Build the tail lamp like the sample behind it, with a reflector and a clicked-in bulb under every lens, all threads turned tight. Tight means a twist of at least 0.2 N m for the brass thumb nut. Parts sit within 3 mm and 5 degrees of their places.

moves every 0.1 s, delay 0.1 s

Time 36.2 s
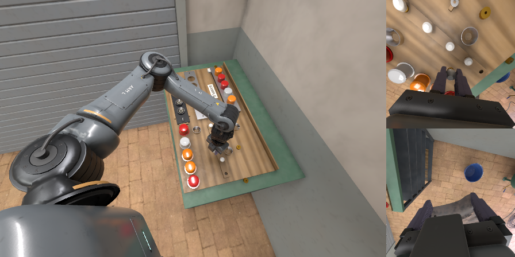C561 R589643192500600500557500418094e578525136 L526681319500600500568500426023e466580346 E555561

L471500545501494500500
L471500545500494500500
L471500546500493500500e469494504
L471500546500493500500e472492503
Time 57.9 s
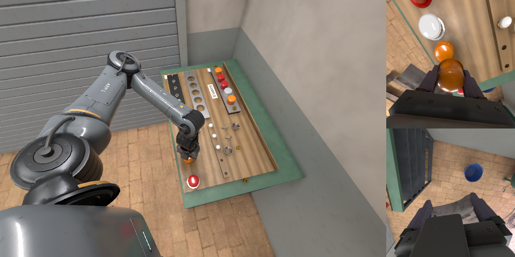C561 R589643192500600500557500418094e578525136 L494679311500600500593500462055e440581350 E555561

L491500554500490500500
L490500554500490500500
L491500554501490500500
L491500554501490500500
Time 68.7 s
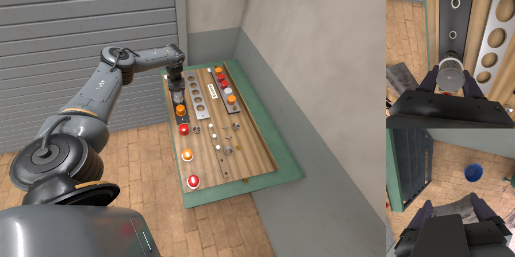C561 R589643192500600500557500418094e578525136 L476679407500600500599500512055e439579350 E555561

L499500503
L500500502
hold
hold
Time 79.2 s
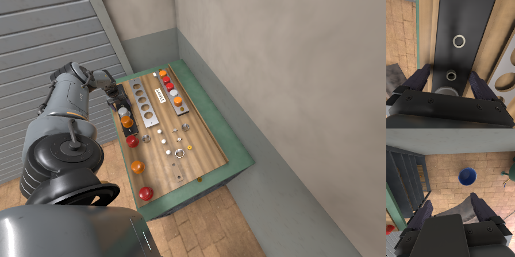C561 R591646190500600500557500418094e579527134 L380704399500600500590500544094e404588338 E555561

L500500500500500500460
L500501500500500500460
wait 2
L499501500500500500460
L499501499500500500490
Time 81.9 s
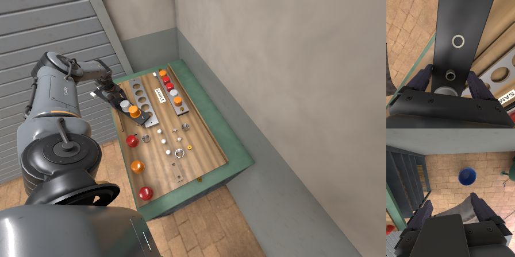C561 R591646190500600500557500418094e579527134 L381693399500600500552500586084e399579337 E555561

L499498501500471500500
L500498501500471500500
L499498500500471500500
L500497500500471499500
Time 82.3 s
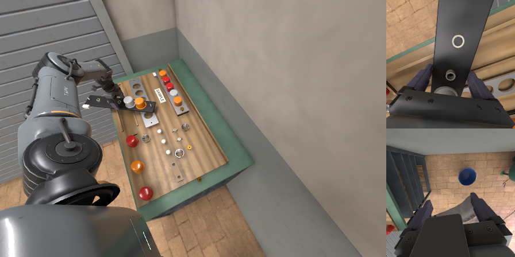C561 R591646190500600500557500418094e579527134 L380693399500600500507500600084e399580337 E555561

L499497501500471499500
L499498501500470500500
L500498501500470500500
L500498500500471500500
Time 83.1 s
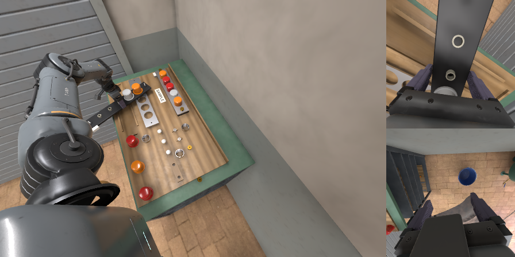C561 R591646190500600500557500418094e579527134 L380693399500600499422500562084e399580337 E555561

L500498501500471499500
L500498501500471499500
L499497501500471500500
L499497501501470500500
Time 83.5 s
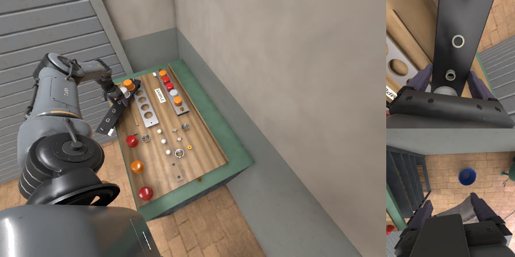C561 R591646190500600500557500418094e579527134 L381693399500600500402501519084e399580337 E555561

L499498501501471500500
L499498500500475500500
L500498501500480500500
L500497501500485500500
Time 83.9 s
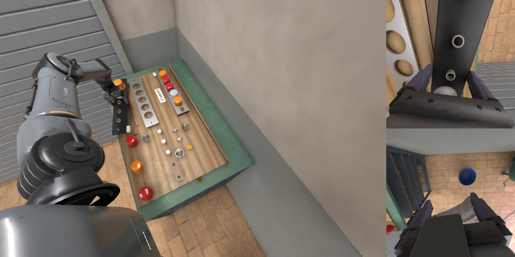C561 R591646190500600500557500418094e579527134 L380693399500600500403500474084e398580336 E555561

L499497501500489500500
L499498501501494500500
L500498501
hold
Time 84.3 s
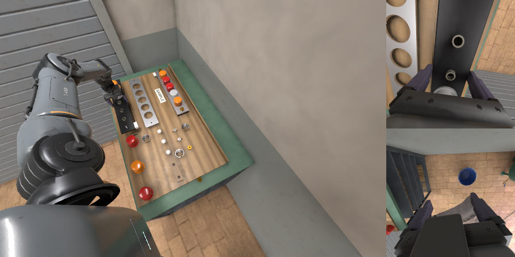C561 R591646190500600500557500418094e579527134 L380693399500600500410500457084e398580336 E555561

L500497501500500500500
hold
L499499502
L499503503503500498500
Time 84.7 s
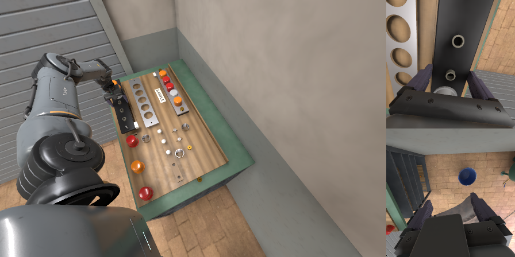C561 R591646190500600500557500418094e579527134 L380693399500600500410500457084e398580336 E555561

L500507503505499495500
L498508503506499494500
L499508502505500494500
L500505501503501496500
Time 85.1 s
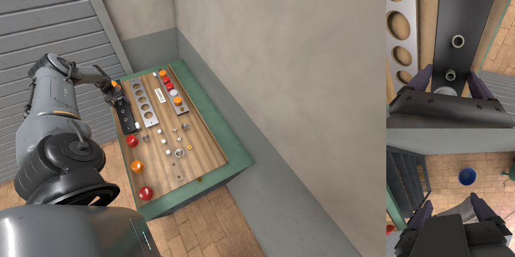C561 R591646190500600500557500418094e579527134 L380697400508599507411510456084e397580336 E555561

L500504501
L499503501
L499503501
L499501500
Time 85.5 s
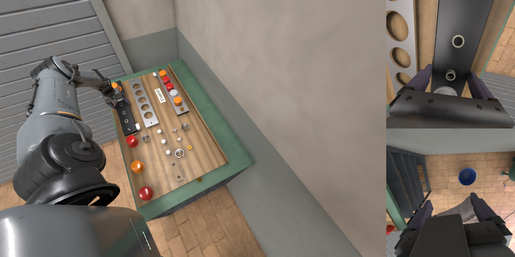C561 R591646190500600500557500418094e579527134 L380700400510599508411513457084e397581335 E555561

L499499498
L498498498
L498498499
L498499500499500503500
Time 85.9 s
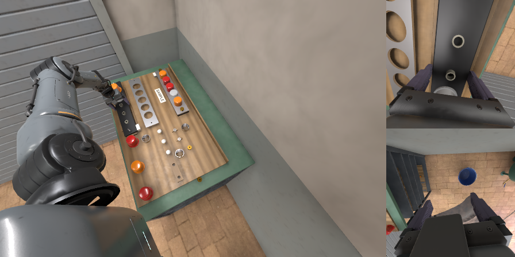C561 R591646190500600500557500418094e579527134 L380701399510599508411513456084e397582335 E555561

L499500500497500507500
L499501501496500508500
L499501501497500507500
L499501501498500504500
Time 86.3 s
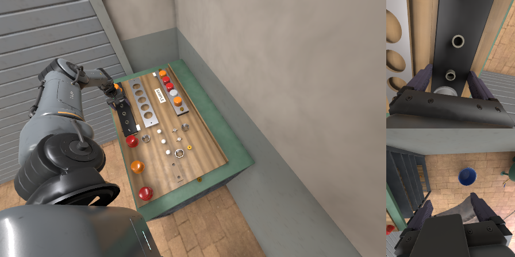C561 R591646190500600500557500418094e579527134 L380702399501600504410503456084e399584336 E555561

L499502501498500501500
L499504501498500499500
L499504501
hold
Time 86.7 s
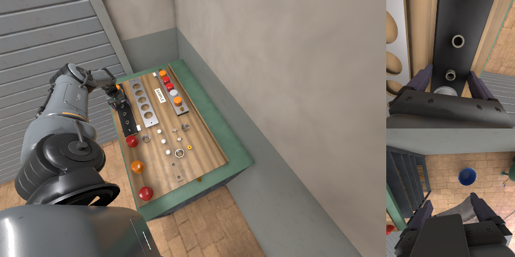C561 R591646190500600500557500418094e579527134 L381704399500600500410500456084e403589337 E555561

L498499501
hold
hold
L499501501500500500510
hold
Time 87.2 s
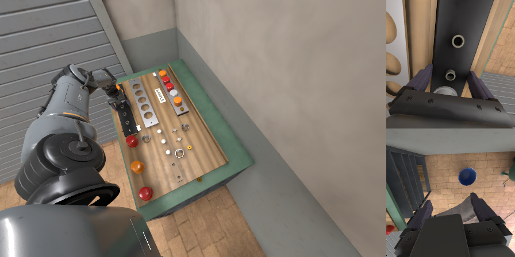C561 R591646190500600500557500418094e579527134 L380704399500600500410500456084e404590337 E555561

hold
hold
hold
hold
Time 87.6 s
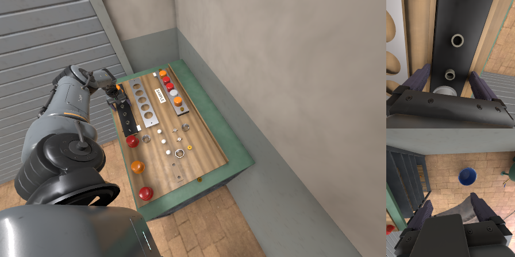C561 R590646190500600500557500418094e579527134 L380704400500600500410500456094e404591337 E555561

L501493499
L502479497
L505469494500500500472
L510467489500501500500
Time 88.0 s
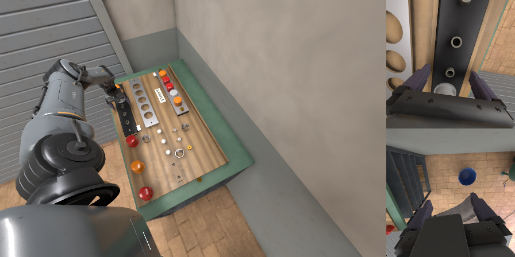C561 R591646190500600500557500418094e579527134 L381698399500600500410500456094e401585337 E555561

L514473483500505500500
L515481480499512500500
L516488479499517500500
L518493479499518499500
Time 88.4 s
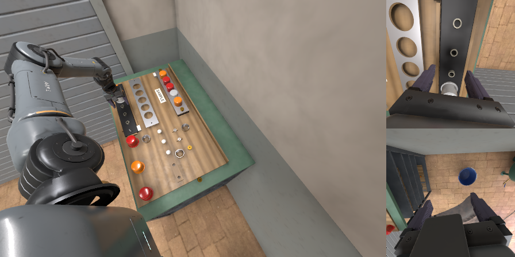C561 R591646190500600500557500418094e579527134 L387687391499600500405500468066e392570333 E555561

L518496478499518499500
L518498478500518500500
L519499478500518500500
L519500478500518500500
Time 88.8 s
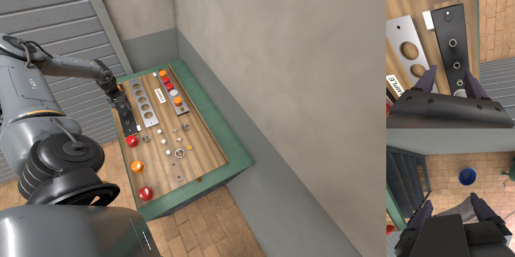C561 R591646190500600500557500418094e579527134 L395686381500600500400500496066e388562329 E555561

L518501477500518500500
L518500477499518500500
L518500478499518499500
L518500478500517499500e495497495
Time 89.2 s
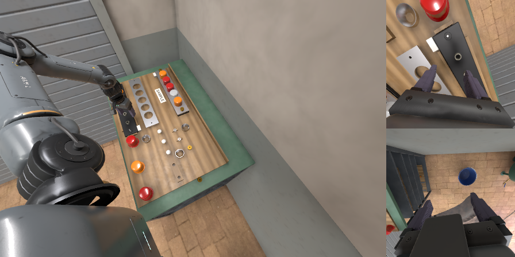C561 R591646190500600500557500418094e579527134 L403686371500600500403500524066e386558327 E555561

L518500477500518500500e496498496
L519500478500518500500
L518500478500518500500
L518500478500518500500
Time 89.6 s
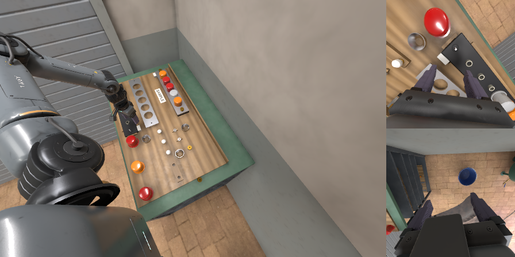C561 R591646190500600500557500418094e579527134 L411686361500600500413500550066e384556325 E555561

L518501478500518500500
L519502478500518500500
L519503477499518500500
L518505478499517500500
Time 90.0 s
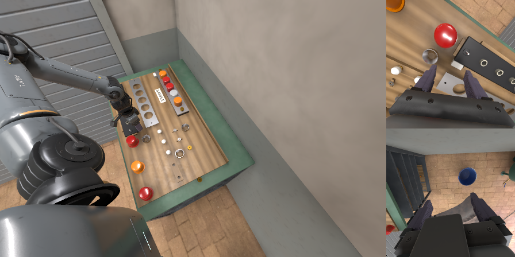C561 R591646190500600500557500418094e579527134 L420686351500600500431500572066e385555325 E555561

L517510479500515500500
L517516479500511500500
L514519483500506500500
L508520490
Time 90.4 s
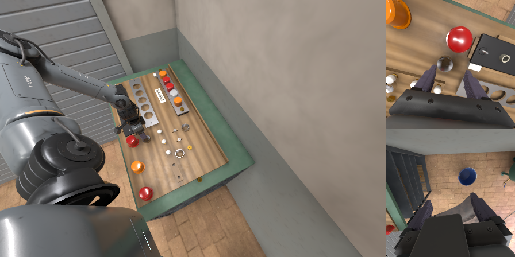C561 R591646190500600500557500418094e579527134 L428692342500600500447500585066e387559328 E555561

L504517495
L501512497
L501507499
L500503501
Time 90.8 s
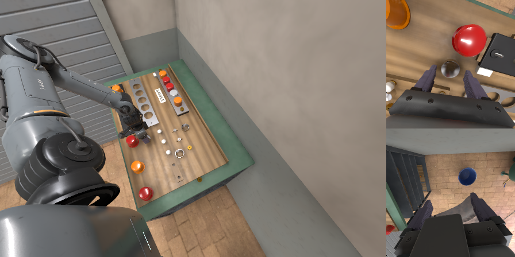C561 R591646190500600500557500418094e579527134 L429698340500600500447500585066e390565331 E555561

hold
hold
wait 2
L500509500
L501518500
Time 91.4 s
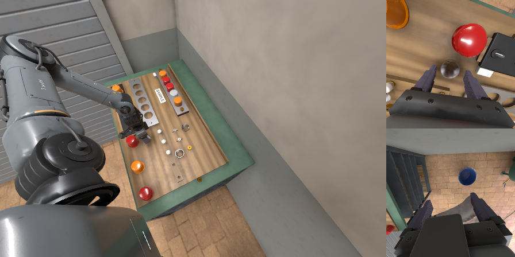C561 R591646190500600500557500418094e579527134 L429699340500600500447500585066e390565331 E555561

L501517499
L500512500
L499506501
L500502500
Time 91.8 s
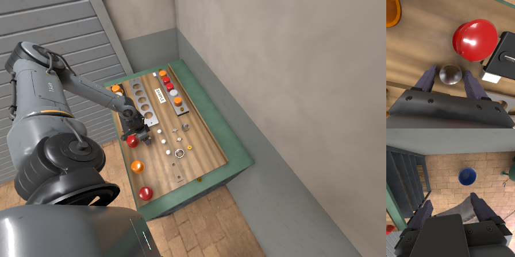C561 R590646190500600500557500418094e579527134 L429706340500600500447500585066e393570333 E555561

hold
L500500500500500500479
hold
hold
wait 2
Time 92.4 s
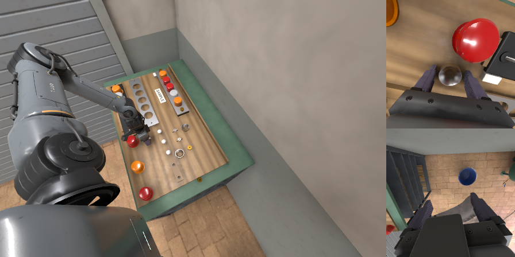C561 R591646190500600500557500418094e579527134 L429706340500600500447500585066e393571333 E555561

hold
hold
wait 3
L500486501
L498472504
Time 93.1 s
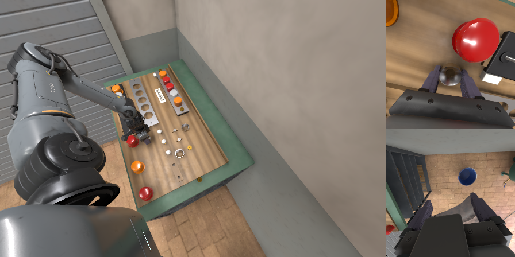C561 R591646190500600500557500418094e579527134 L429706340500600500447500585049e393571333 E555561

L491464511500499500500
L484462519500497500500
L477470528499492500500
L473481534499487500500e490487489
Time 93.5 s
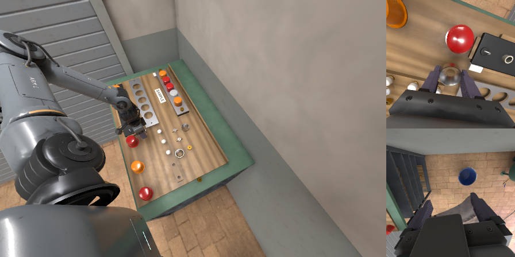C561 R591646190500600500557500418094e579528134 L425691345500600501445499584049e388559329 E555561

L470490537500485500500
L468497539501485500500
L468500540501485500500
L469500539500485500500
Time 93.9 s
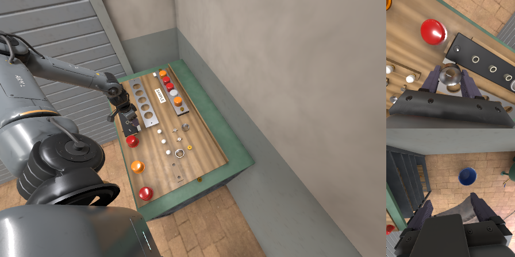C561 R590646190500600500557500418094e579527134 L412686361500600500429500570049e385556326 E555561

L468500539500485500500
L468500539500485500500
L468500539500485501500
L469500538501485501500
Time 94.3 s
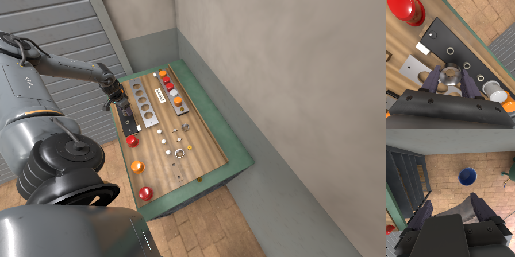C561 R590646190500600500557500418094e579527134 L398686379500600500414501551049e387560329 E555561

L472500534501486500500
L475500530501488500500
L481500524500491501500
L487500517500494501500
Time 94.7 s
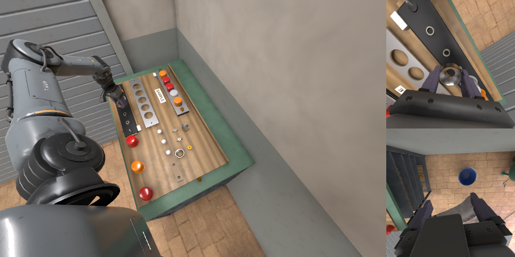C561 R590646190500600500557500418094e579527134 L385686394500600500405500532049e392569333 E555561

L492500511501496500500
L494500507501497500500
L496500505
L498500503
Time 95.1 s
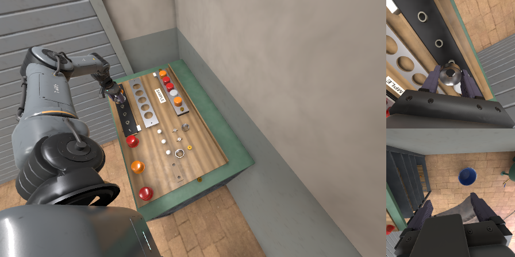C561 R590646190500600500557500418094e579527134 L381686399500600500403500525049e396575335 E555561

hold
hold
L500500500
hold
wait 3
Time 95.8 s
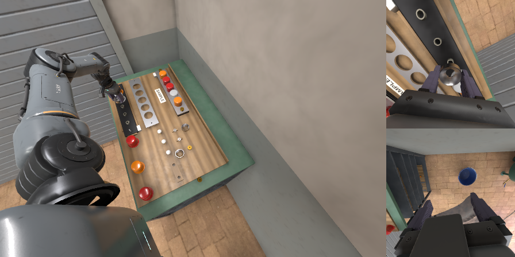C561 R591646190500600500557500418094e579527134 L380686400500600501403500525049e396576336 E555561

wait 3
L500500500499499500500
hold
L501500500500500500500
L500500500
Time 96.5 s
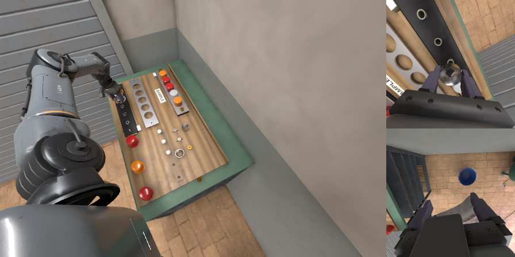C561 R591646190500600500557500418094e579527134 L381686400500600500403500524049e397576336 E555561

hold
hold
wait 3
L500510499504500502500
L500519498509500504500
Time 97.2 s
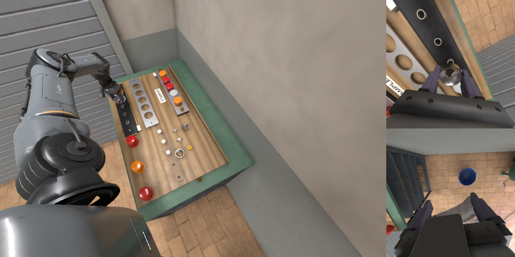C561 R591646190500600500557500418094e579527134 L380686400499600501403499524049e397576336 E555561

L500522497510500505500
L500521497510500505500
L501517498507500503500
L500512499504500501500
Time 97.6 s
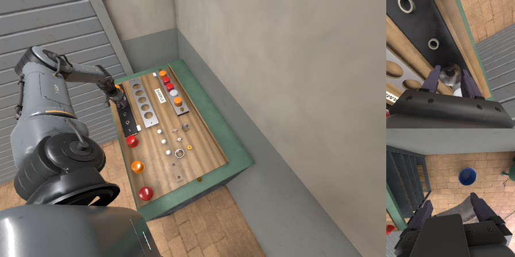C561 R591646190500600500557500418094e579527134 L381696399492599515403489523049e394574334 E555561

L499508501
L500505501
L500503501
L499502501499500500500
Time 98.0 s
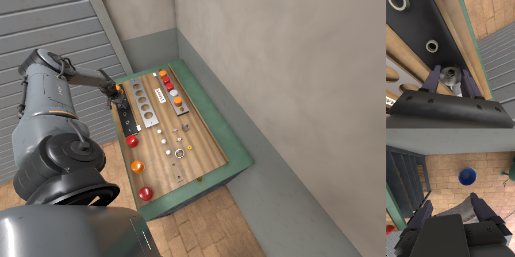C561 R591646190500600500557500418094e579527134 L381699399492598517403488523049e395576335 E555561

L499502501496500498500
L500503501493500497500
L500505500492500497500
L500505500493500497500
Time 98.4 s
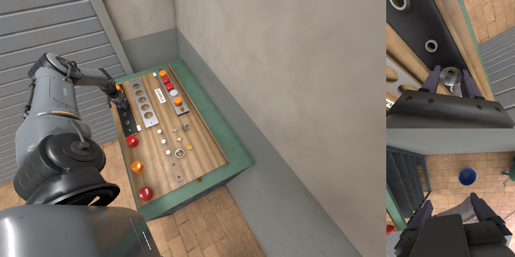C561 R591646190500600500557500418094e579527134 L380701399495599510403493524049e397579336 E555561

L500505500494500497500
L500504500494500497500
hold
L500501500
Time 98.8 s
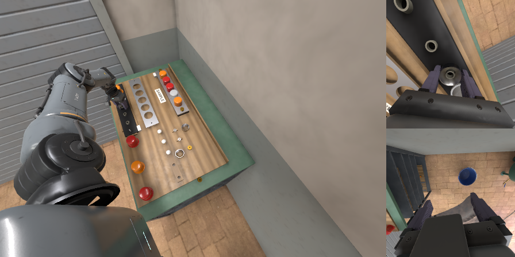C561 R591646190500600500557500418094e579527134 L380703399500600500403500524049e402588337 E555561

L500500500500500500500
hold
L500500500500500500511
hold
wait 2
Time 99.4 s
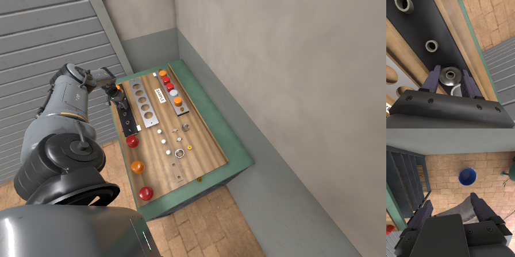C561 R591646190500600500557500418094e579527134 L380703399500600500403500524049e403589337 E555561

hold
hold
L500498500
L500484500
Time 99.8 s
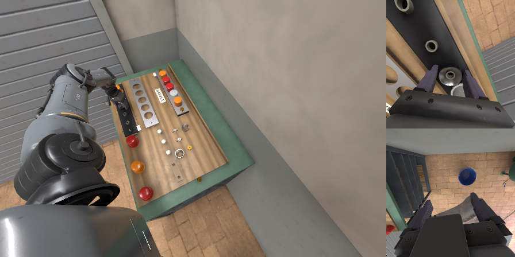C561 R591646190500600500557500418094e579527134 L380703399500600500403500524060e403589337 E555561

L502470500500501500506
L511462496500503500500
L526465490500507500500
L539479485499512500500
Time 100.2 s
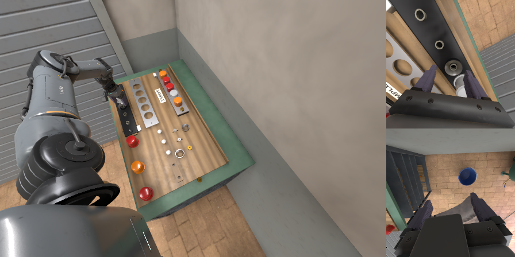C561 R590646190500600500557500418094e579527134 L384689398499600501404499527066e397577336 E555561

L548493482499516499500
L552499481499518499500
L551500481500519500500
L551500482500519500500
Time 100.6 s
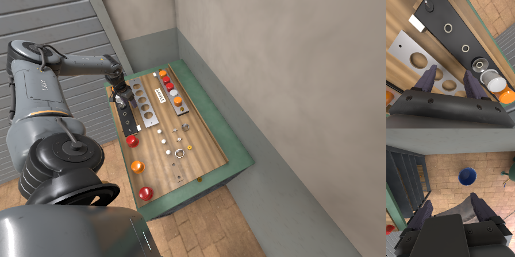C561 R591646190500600500557500418094e579527134 L405686390500600500414500551066e392569333 E555561

L551500481499518500500
L552501481499518500500
L551501481500518500500
L551500481500518499500
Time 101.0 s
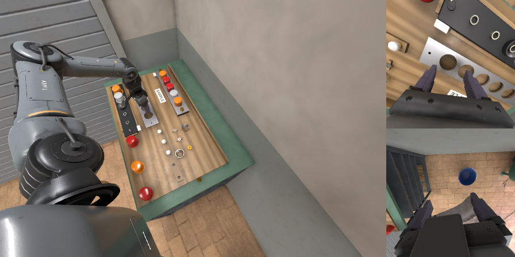C561 R591646190500600500557500418094e579527134 L428686382500600500432500573066e394569334 E555561

L551500482500518500500
L551501482500518500500
L551500481499518500500
L551500481499518500500
